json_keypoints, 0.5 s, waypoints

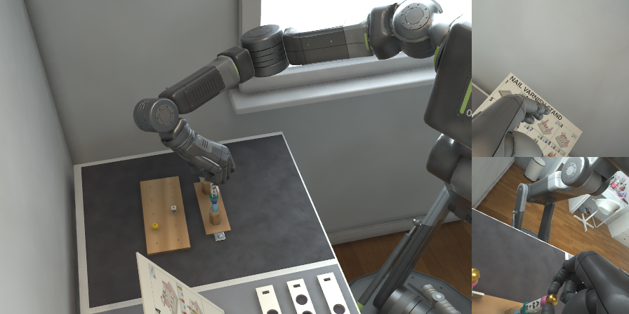R 391 -428 156, 0 0 -100, -68 74 0, 4, tips 18 32 107, 19 58 109, 6 44 74, -10 40 66, -21 39 60. L 511 105 386, -5 -98 -17, -100 5 1, 96, tips 15 12 123, 21 -106 124, 4 -106 125, -13 -107 122, -28 -104 102. Base. Camera 944 234 1088, -48 -51 -71, -73 69 0
{"right": {"points": [390.9, -428.5, 275.8, 398.5, -436.8, 155.8, 382.5, -419.4, 155.9], "thumb": [17.6, 32.2, 107.1], "index": [18.5, 58.1, 108.8], "middle": [6.3, 43.6, 74.2], "ring": [-9.9, 40.3, 66.2], "little": [-21.4, 39.2, 59.7]}, "left": {"points": [517.3, 223.2, 407.2, 453.1, 108.2, 386.9, 569.0, 102.3, 385.6], "thumb": [15.0, 12.0, 123.1], "index": [21.1, -105.6, 124.2], "middle": [4.0, -106.2, 125.3], "ring": [-12.6, -106.9, 121.5], "little": [-28.1, -104.4, 102.2]}, "base": [0.0, 0.0, 0.000]}

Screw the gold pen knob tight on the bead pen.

{"right": {"points": [392.1, -431.1, 275.2, 391.0, -441.1, 155.3, 392.0, -421.1, 155.2], "thumb": [18.7, 44.4, 100.8], "index": [21.1, 46.5, 102.2], "middle": [6.4, 43.7, 68.4], "ring": [-9.9, 40.3, 60.5], "little": [-20.3, 40.2, 54.5]}, "left": {"points": [517.1, 222.7, 407.4, 453.0, 107.7, 387.2, 568.8, 101.7, 385.9]}}
